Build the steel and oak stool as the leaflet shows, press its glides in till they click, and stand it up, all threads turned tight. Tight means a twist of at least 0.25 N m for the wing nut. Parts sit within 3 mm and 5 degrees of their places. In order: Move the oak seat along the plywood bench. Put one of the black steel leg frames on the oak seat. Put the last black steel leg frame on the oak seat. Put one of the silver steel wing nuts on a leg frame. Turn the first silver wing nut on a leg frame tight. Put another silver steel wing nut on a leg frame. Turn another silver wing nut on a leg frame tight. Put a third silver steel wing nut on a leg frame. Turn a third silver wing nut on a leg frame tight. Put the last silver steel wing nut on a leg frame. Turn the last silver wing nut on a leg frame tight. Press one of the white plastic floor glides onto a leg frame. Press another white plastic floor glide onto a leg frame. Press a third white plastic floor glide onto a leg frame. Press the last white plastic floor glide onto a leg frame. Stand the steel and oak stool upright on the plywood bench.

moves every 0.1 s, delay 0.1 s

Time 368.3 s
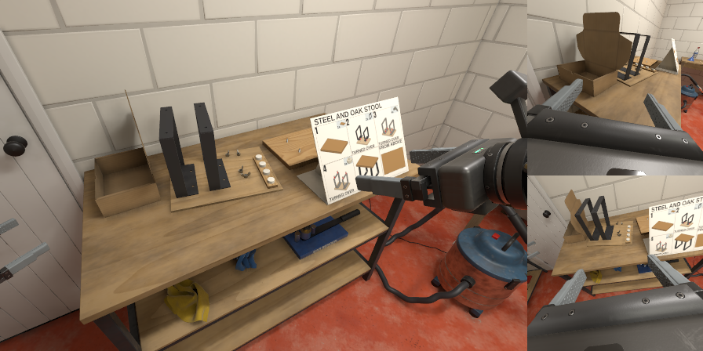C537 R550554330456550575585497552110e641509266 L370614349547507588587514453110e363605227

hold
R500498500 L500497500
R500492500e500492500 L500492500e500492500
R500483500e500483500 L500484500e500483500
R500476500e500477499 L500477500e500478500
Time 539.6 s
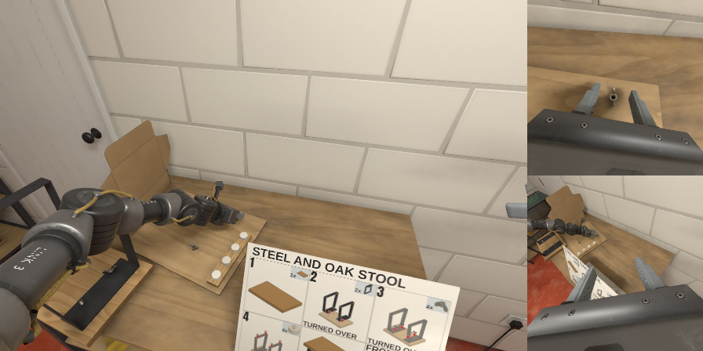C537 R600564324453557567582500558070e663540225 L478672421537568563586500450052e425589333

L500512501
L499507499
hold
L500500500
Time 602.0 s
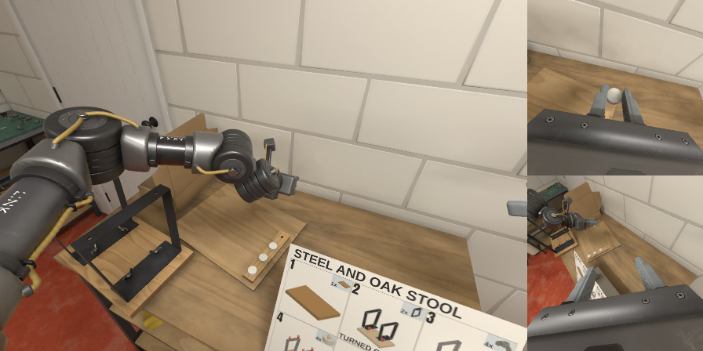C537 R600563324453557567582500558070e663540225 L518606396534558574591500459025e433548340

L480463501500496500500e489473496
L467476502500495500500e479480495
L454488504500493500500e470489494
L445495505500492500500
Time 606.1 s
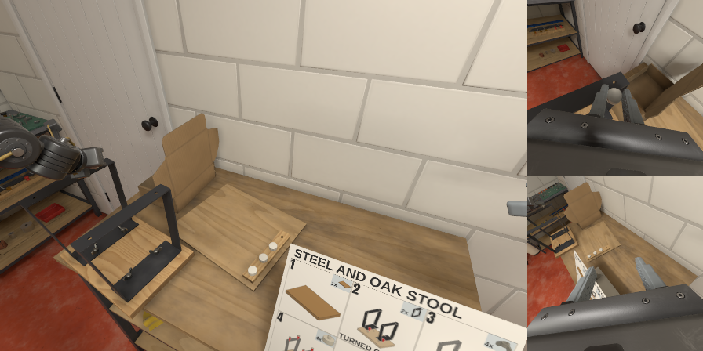C537 R600563324453557567582500558070e663540226 L380602406474557578595500532025e364550301

L492503523e510498514
L495505517
L497506509
hold
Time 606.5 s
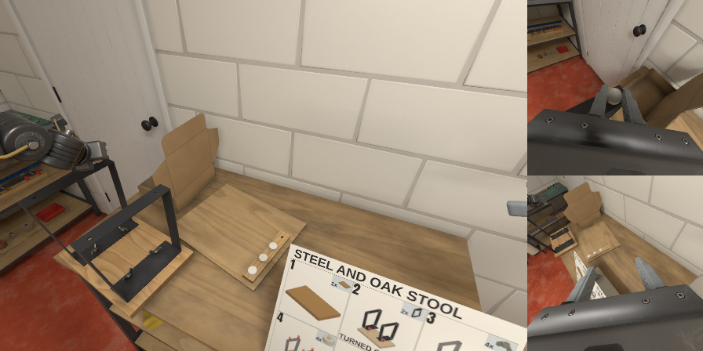C537 R600563324453557567582500558070e663540225 L377604415474558577595500532025e367550305

L499501500
hold
hold
L501501500
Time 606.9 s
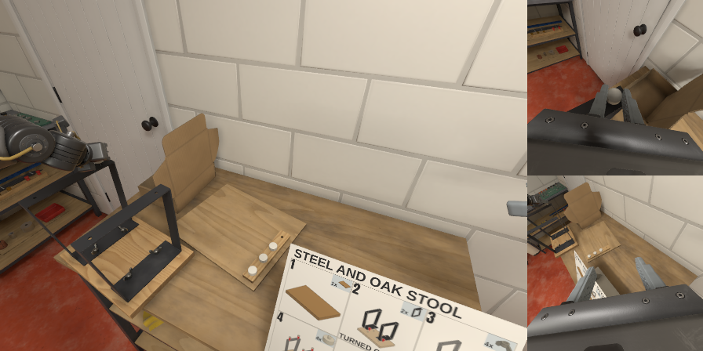C537 R600563324453557567582500558070e663540225 L377605415474557578595500532025e368550306

L501503500
L500505500
L499506500
L500507499
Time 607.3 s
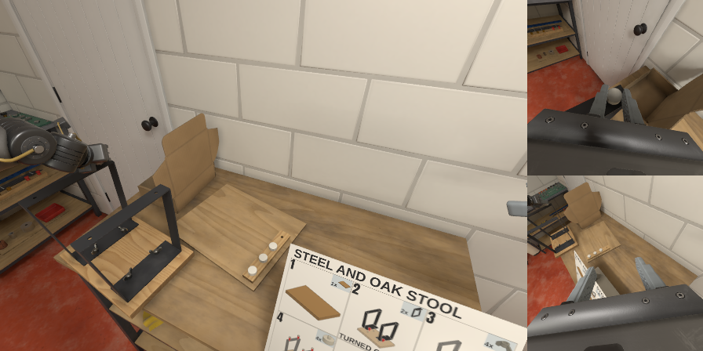C537 R600563324453557567582500558070e663540226 L377606415474557578595500532025e368551306

L500509500
L500506501
L500507500
hold
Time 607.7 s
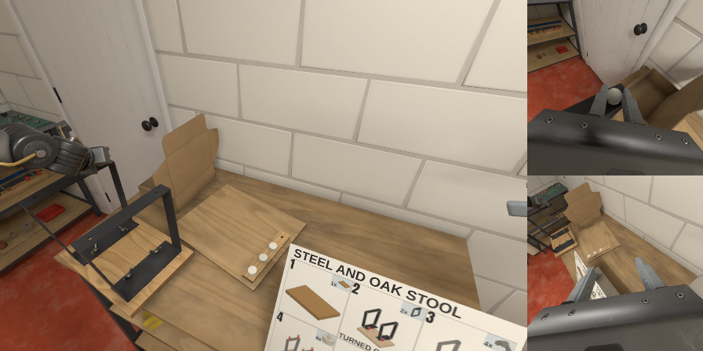C537 R600563324453557567582500558070e663540226 L377608416473556578595500532025e367552306

hold
L499508500
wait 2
L499509500
L499512500
L499515500
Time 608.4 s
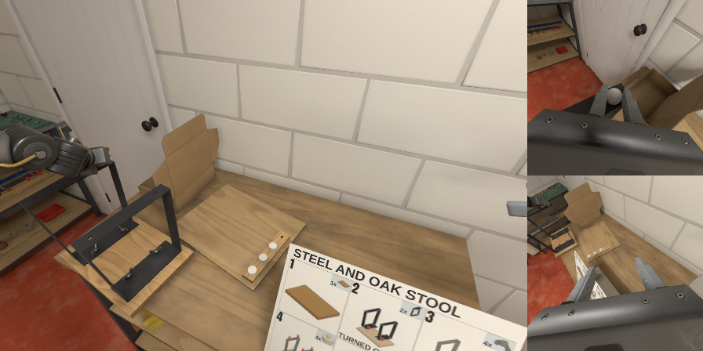C537 R600563324453557567582500558070e663540226 L377608416473556579595500532025e367552307

L499518500
L499520500
L499522500
L500522500
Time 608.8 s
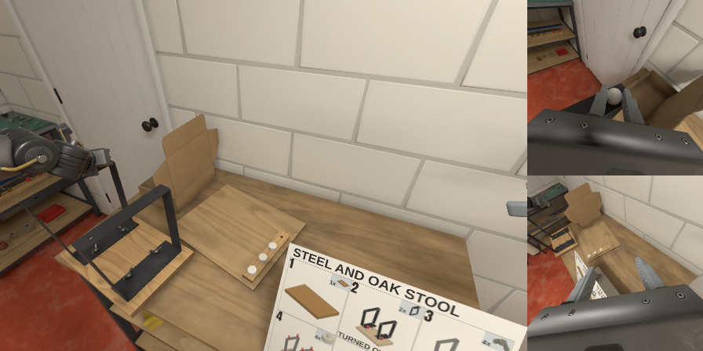C537 R600563324453557567582500558070e662540227 L376608416473554580594500533025e367553307

L500523500
L500524500
hold
L499525500
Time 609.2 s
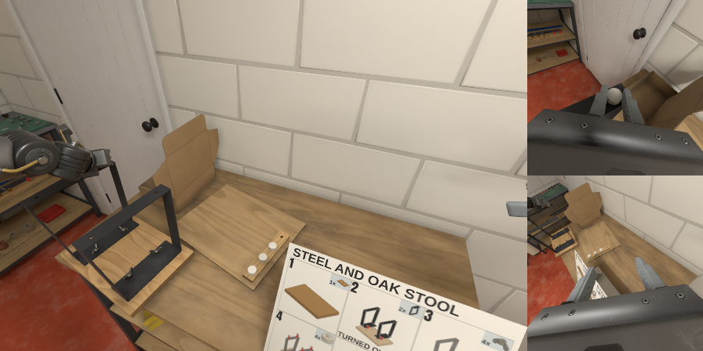C537 R600563325453557567582500558070e662540227 L376608417472553580594499533025e367553307

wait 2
L500524500
L500521501
L500519501
L500517501
L500514501
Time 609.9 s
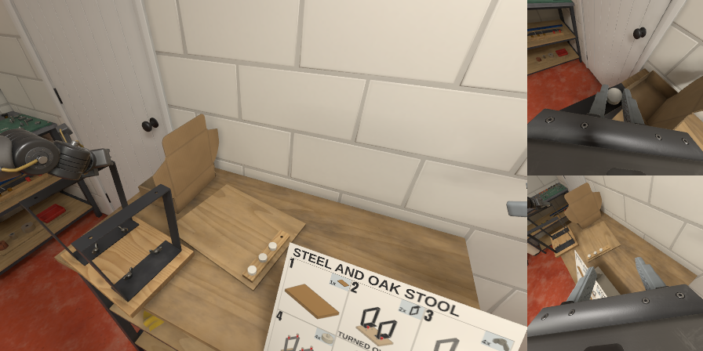C537 R600563324453557567582500558070e663540227 L376608416472554580594499533025e367553307

L500512501
L500509501
L500507501
L500504502
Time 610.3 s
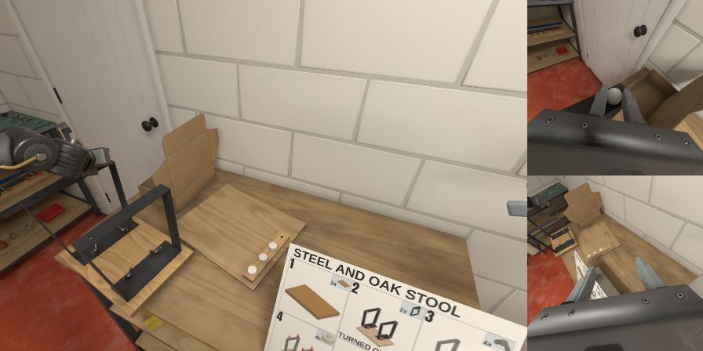C537 R600563324453557567582500558070e663540226 L376608416473556579595500533025e367552306

L500502502
L500499502
L500497502
L499495502
